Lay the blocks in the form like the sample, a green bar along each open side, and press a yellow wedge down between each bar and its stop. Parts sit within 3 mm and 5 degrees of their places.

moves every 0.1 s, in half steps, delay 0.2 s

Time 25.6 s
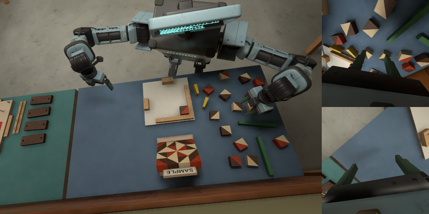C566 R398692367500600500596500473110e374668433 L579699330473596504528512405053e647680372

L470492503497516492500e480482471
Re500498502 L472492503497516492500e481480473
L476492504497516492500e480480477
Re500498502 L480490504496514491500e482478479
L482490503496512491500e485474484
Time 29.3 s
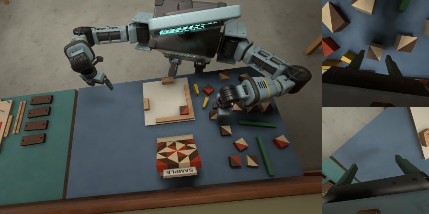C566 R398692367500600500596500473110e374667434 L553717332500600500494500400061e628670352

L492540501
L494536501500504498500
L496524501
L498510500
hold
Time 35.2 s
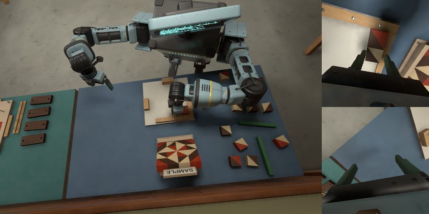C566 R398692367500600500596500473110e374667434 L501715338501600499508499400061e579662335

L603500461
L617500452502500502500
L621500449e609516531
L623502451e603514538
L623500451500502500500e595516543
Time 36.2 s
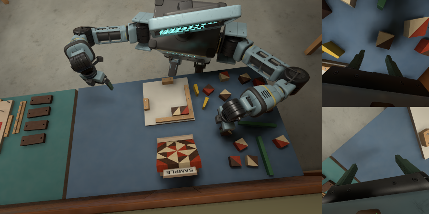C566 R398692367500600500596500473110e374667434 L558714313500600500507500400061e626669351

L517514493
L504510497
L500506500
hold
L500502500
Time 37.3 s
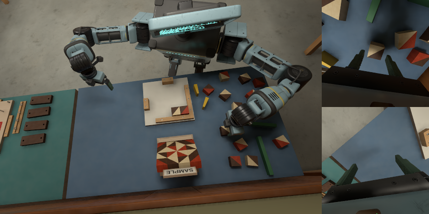C566 R398692367500600500596500473110e374667434 L564718310500600500507500400061e629671352

L498536498498504498500
L498522498
L500510498500500500460
L500502500500500500460
L500500500500500500460
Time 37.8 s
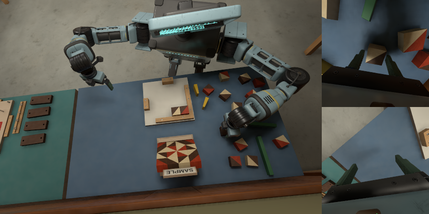C566 R398692367500600500596500473110e374667434 L563726310501600499504499400061e629674352

L500500500500500500490
L500496500500500500490
L500482500500500500490
L500462500
L496438501e494474499
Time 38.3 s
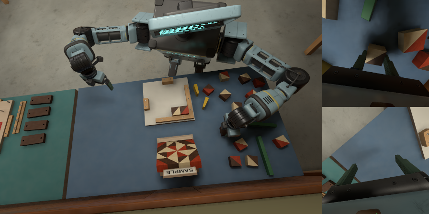C566 R398692367500600500596500473110e374667434 L563725310501600500504499400047e629674352

L491422504e489462498
L473432509
L450454515500498500500
L423478524
L404492532502498502500
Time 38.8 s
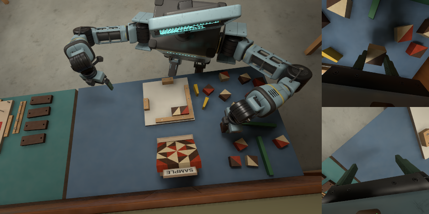C566 R398692367500600500596500473110e374667434 L557709312501600499505499400047e624666350

L393500536502498502500e432480464
L391500536500498500500
L391498538500496500500
L391500536
L391500536500498502500e408484476
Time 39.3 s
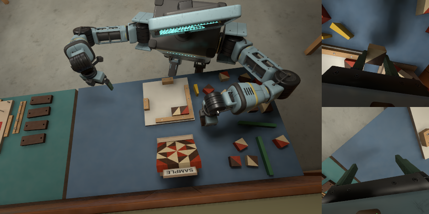C566 R398692367500600500596500473110e374667434 L529708322501600500507500400047e604662340

L389498537500498502500e405482483
L389498537e400486488
L391500536500498502500e399494492
L400500533e406494499
L416500528e418492505
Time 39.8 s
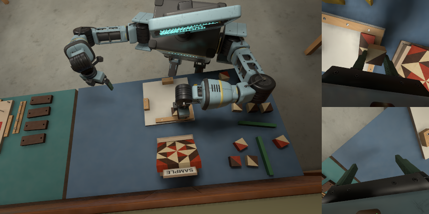C566 R398692367500600500596500473110e374667434 L499708333500600500509500400047e577658336

L440502519498498500500e442500505
L465504510e468500504
L485504505
L496502501
hold
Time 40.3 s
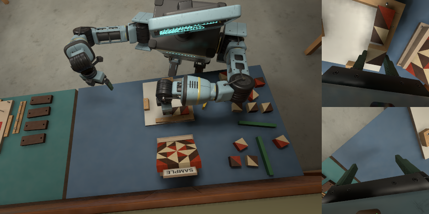C566 R398692367500600500596500473110e374667434 L485709338500600500510500401047e563657337

L502502500
hold
hold
L500500500
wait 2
L498516502500504500500
L496534503500506498500
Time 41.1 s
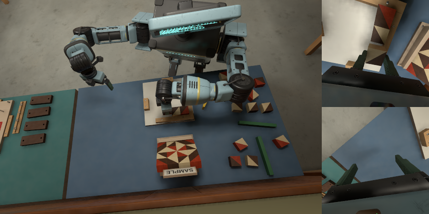C566 R398692367500600500596500473110e374667434 L485709338500600500510500401047e563658337

L498546502
L498548502
L500540500
L500528500
L504514497
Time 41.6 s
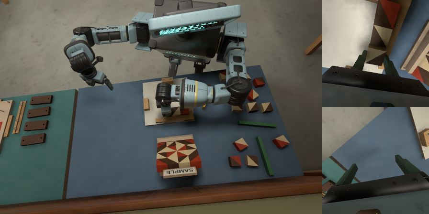C566 R398692367500600500596500473110e374667434 L484719339501600499507499400047e562664335

L506508497
L506504497
L505502495500500500510
L504502497502500500506
hold
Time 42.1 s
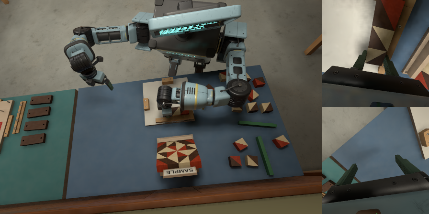C566 R398692367500600500596500473110e374667434 L485722338500600499508499400047e563665335

hold
hold
hold
L500484498
L502468498e503474506
L508462497500492500500e507474505
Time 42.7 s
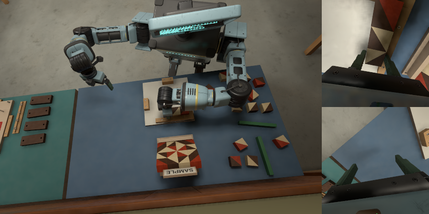C566 R398692367500600500596500473110e374667434 L486721338501600500508500400053e564665335

L518466489500478500508e519480503
L540480476500458500500
L563494464500440500500
L581500453500428500500
L593500444500424500500e586494504
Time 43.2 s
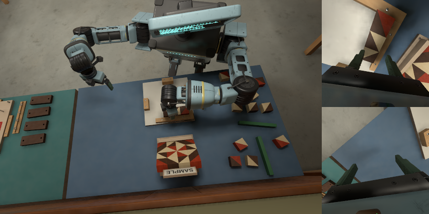C566 R398692367500600500596500473110e374667434 L494714332500600500536500407061e572660335

L597500441502422500500e583494509
L597500441502420500500e584500513
L597500441500422498500e578502516
L599500441500422498500e573500519
L599500441500422500500e567504520
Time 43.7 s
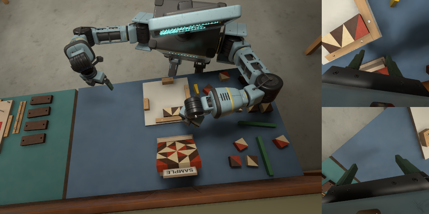C566 R398692367500600500596500473110e374667434 L520714316500600500590500456061e595660338

L597500441500422500500e561504521
L597500439500422500500
L599500439500422500500
L599502441500422500500
L597500441502422498500e532500519
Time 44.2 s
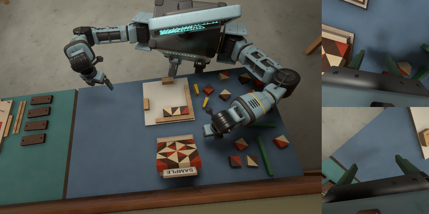C566 R398692367500600500596500473110e374667434 L546714299499600500596501529061e612661343

L597500441502422498500
L597498441500422500500
L599502441500422500500
L599502441500424498500
L588502445500432498500e495502497
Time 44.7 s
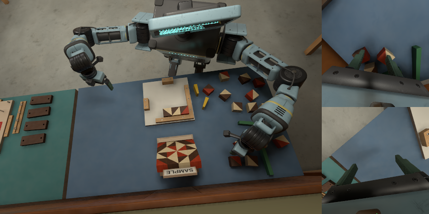C566 R398692367500600500596500473110e374667434 L573714282499600500550500586061e618663346

L575502454500446498500e491502496
L553506468498468498500e493502493
L533514480498486500500
L514514489500496500500
L502512498
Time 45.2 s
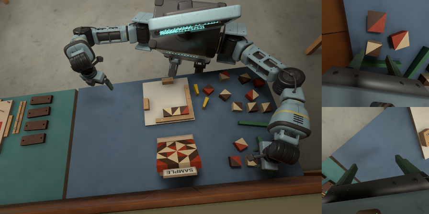C566 R398692367500600500596500473110e374667434 L591716271500600500510501599061e617665345

hold
L500502500
hold
hold
hold
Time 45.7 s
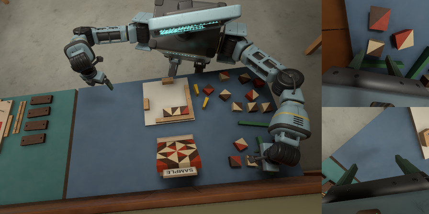C566 R398692367500600500596500473110e374667434 L591717271500600500510500599061e617665345

L494518499
L489534498500502498500
L491540498
L492534499500502498500
L494522501
L498508500500500500460
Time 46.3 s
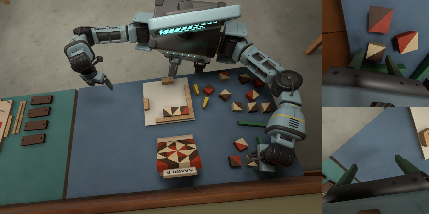C566 R398692367500600500596500473110e374667434 L589724270501600500511500599061e616669344

L500502498500500500460
L500500500500500500460
L500500500500500500490
L500498500500500500490
L500484500500500500490
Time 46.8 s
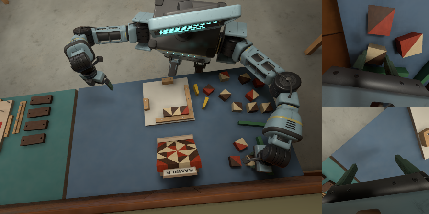C566 R398692367500600500596500473110e374667434 L589726271501600500512500599047e616669344

L500462500
L498436502
L491422508500504500500e495464507
L477434520500514500500e502462512
L460456538500526500500e515478516
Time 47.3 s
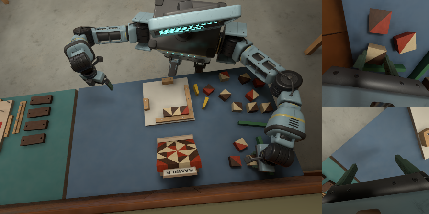C566 R398692367500600500596500473110e374667434 L588716271501600499512500599047e615664344

L439478558500534500500e524488518
L424494573500540500500e524490518
L416498583500542502500
L410500586502542502500
L410500586502540502500
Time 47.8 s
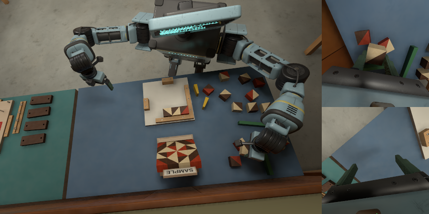C566 R398692367500600500596500473110e374667434 L574708285502600498540501592047e621660349

L410502586502542502500e489490496
L410500586502542502500e482486493
L408500586502542500500e471484487
L410500586502542500500e462484483
L410500586500542502500e456482482
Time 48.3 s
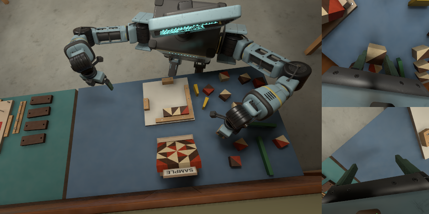C566 R398692367500600500596500473110e374667434 L548708312501600499575500566047e617657348

L412500585500542502500
L412498585502542500500
L412500585502542500500
L412500583502542502500e421482480
L420500576500536502500
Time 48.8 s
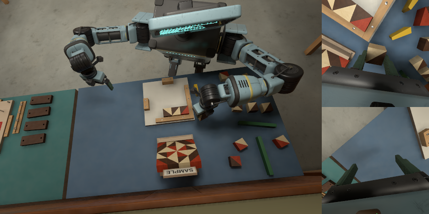C566 R398692367500600500596500473110e374667434 L527708333501600499593499536047e602653342

L433500565500528502500
L452502548500518500500
L471506528
L486506511502502502500
hold
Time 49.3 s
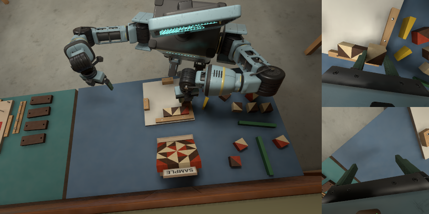C566 R398692367500600500596500473110e374667434 L509709351501600499600499510047e585650339

L502502498500500500500
hold
L500500500
hold
hold
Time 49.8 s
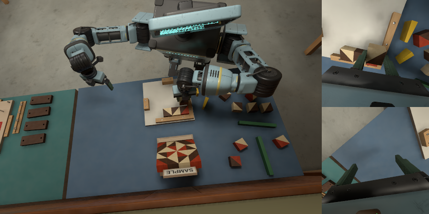C566 R398692367500600500596500473110e374667434 L508710351500600500600500509047e585650339

L496516503500502500500
L495532507498504498500
L495542505
L498544502e491510496
L500536500e495508497
L502524500e497512496
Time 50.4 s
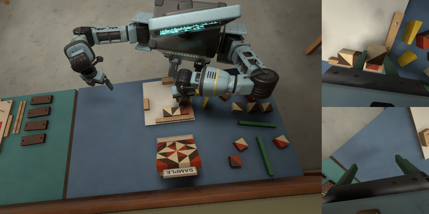C566 R398692367500600500596500473110e374667434 L507717352501600499600499508047e583653338

L503514495
L505508493
L505504493
L505502495500500500510
L504500497500500500506
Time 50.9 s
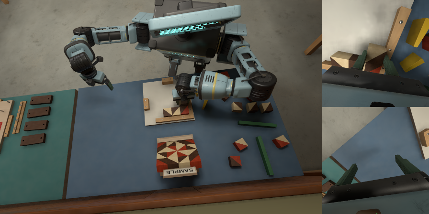C566 R398692367500600500596500473110e374667434 L508722351501600499600499508047e584655337

hold
hold
hold
hold
L500484500
L500468498500498500500
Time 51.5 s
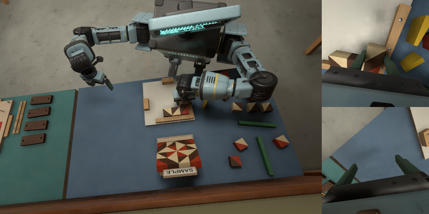C566 R398692367500600500596500473110e374667434 L508722351501600499600499508053e584655337

L506462491500492500500
L516466479500486500508
L535478457500470500500
L551494436500456500500e555502510
L568500414500446500500e566506514
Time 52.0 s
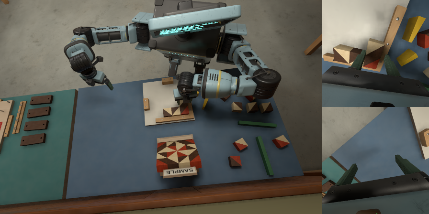C566 R398692367500600500596500473110e374667434 L511714348501600499599499516061e590652339

L577500400500444500500e568512516
L582500395500442500500e562512517
L582500395500442500500
L580500396500442500500
L580502396500442500500
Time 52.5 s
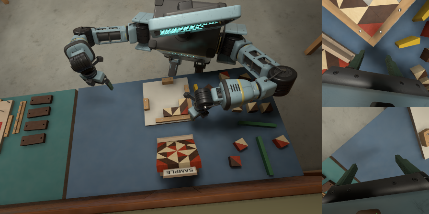C566 R398692367500600500596500473110e374667434 L530714322501600500578500563061e607655343

L580502396500444500500e520508507
L582500393500444498500
L582498393498442498500
L580500396498444500500
L574502405498450500500
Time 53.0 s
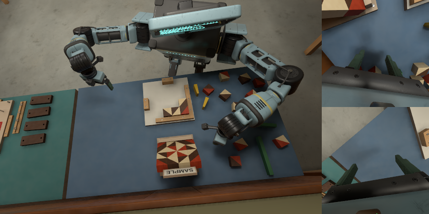C566 R398692367500600500596500473110e374667434 L552713293501600501533499594061e611659343

L562504419498460498500
L542508441498476498500e471506485
L522512463
L509512482498498498500
L501512496
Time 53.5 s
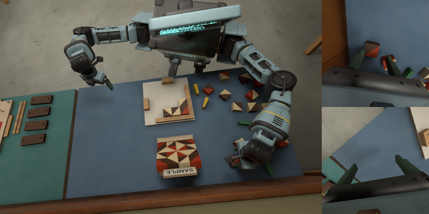C566 R398692367500600500596500473110e374668434 L568715272500600500497500600061e605662340

L498506500500500500500
L498502500
hold
hold
hold
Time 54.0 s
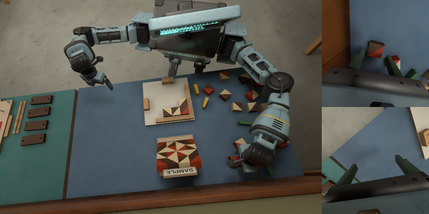C566 R398692367500600500596500473110e374667434 L569717270500600500497500600061e605663340

L500518500500502500500
L498538500500504498500
L498544500
L498538500500502500500
L500524500
L500510500500500500460
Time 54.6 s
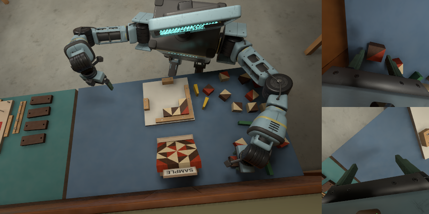C566 R398692367500600500596500473110e374667434 L568724270501600500499500600061e605667339

L500502500500500500460
L500500500500500500460
L500500500500500500460
L500498500500500500490
L500482500500500500490
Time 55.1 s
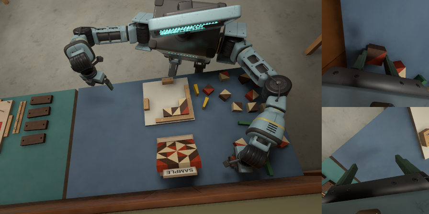C566 R398692367500600500596500473110e374667434 L568726270501600500500500600047e605667339

L500462500500500500490
L498438502500504500500e492466503
L493422505500510500500
L478432514500526500500
L460458526500544500500
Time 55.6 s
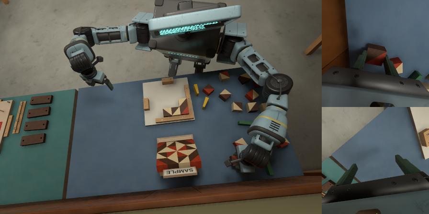C566 R398692367500600500596500473110e374667434 L568716271501600500502500600047e604661340

L442480537500560500500
L427492548500570500500
L418500554500576500500e492488501
L415500556500576502500
L415500558500576502500
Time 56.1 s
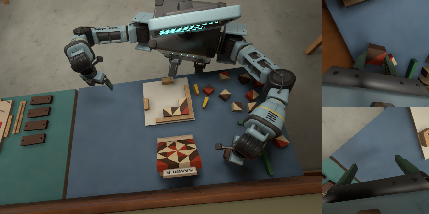C566 R398692367500600500596500473110e374667434 L554708280501600499550500587047e603658341

L415500556500576500500
L415500556500576500500
L415498556500576500500e464492492
L415500556500576502500e460494491
L415498556500576502500e453496490
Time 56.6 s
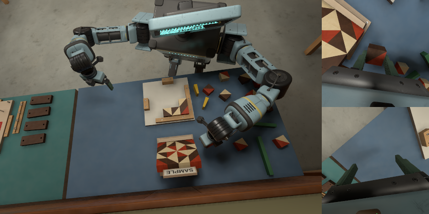C566 R398692367500600500596500473110e374667434 L531708296501600499595500531047e596657339

L417500556500576500500e447500489
L417498556500576500500e443502490
L415500556500576500500e438498493
L415500556500576500500
L415500556500576500500
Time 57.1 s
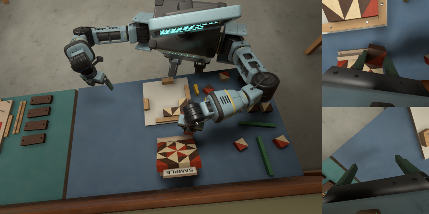C566 R398692367500600500596500473110e374667434 L508708312500600499592500460047e581656336

L417500556500576500500
L416498554500576502500e428502505
L418500554500574502500
L424500551500566500500
L437500542498552500500
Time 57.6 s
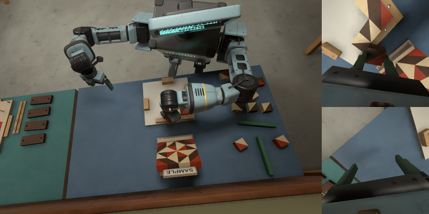C566 R398692367500600500596500473110e374667434 L485708328500600500542500409047e561658337

L455502531498532500500
L473506519500514500500
L487504508
L496504501
L500502500500500502500
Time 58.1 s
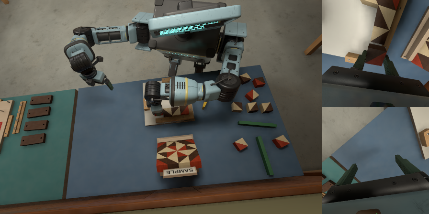C566 R398692367500600500596500473110e374667434 L472709338501600500509500400047e550659340

L502502500
L502500500500500500500
hold
hold
L500516500498502498500e498500500
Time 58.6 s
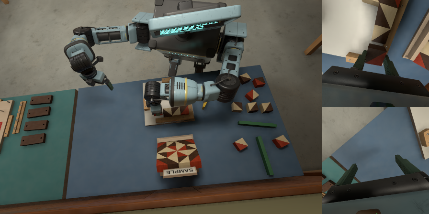C566 R398692367500600500596500473110e374667434 L472710338500600500509500400047e551660339

L500532500498504498500e498508498
L502544500e501514496
L502546500e503522493
L502536500
L500526500
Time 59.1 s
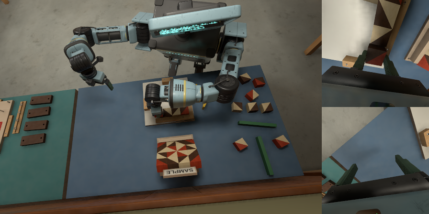C566 R398692367500600500596500473110e374667434 L473718338501600499507499400047e551663339

L502514498
L506508497
L505504495
L505502495500500500510
L504502497500500498506
